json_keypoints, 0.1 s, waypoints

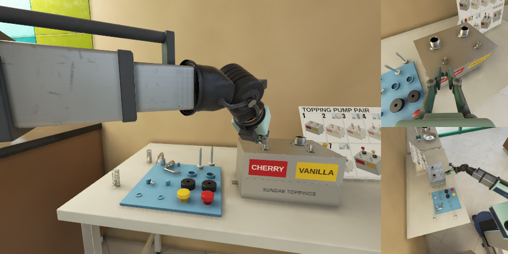R 621 541 979, 37 74 -57, 89 -45 0, 14. Base. Camera 507 38 1100, -16 97 -19, 99 16 1
{"arm": {"points": [576.1, 452.3, 1046.9, 605.2, 548.3, 978.7, 636.0, 532.9, 978.9]}, "base": [0.0, 0.0, 0.000]}

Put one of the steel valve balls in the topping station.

{"arm": {"points": [653.4, 516.5, 1059.1, 681.6, 610.3, 988.2, 708.5, 597.4, 988.0]}, "base": [0.2, 0.0, 0.000]}
